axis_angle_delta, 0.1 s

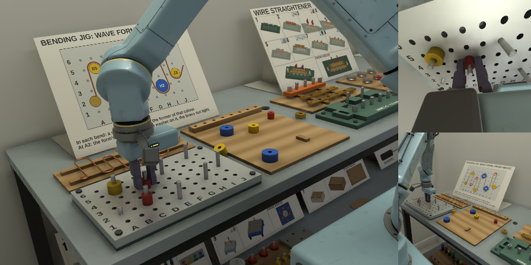R 424 337 36, -1 -1 -100, 3 -100 1, 17. Camera -156 589 368, 78 -51 -37, -57 -82 -6

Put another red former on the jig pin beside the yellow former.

position: 0.0 0.0 -0.1; rotation: -0.16 -0.99 0.00 0.3; gripper: 2.7
